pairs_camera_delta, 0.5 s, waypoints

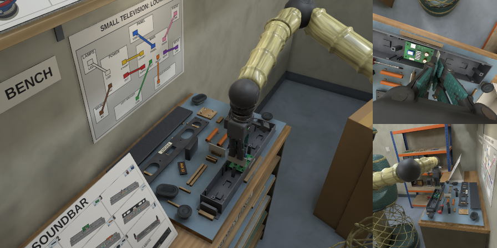R 167 94 1113, 1 78 62, -53 53 -66, 2. Base. Camera 897, -1 -78 -62

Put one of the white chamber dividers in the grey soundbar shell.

position x=+0 y=+2 z=+0 rotation rx=+1.8 ry=-2.2 rz=+2.7 grip=-2 | base forward=+0 left=+0 turn_left=+0.0
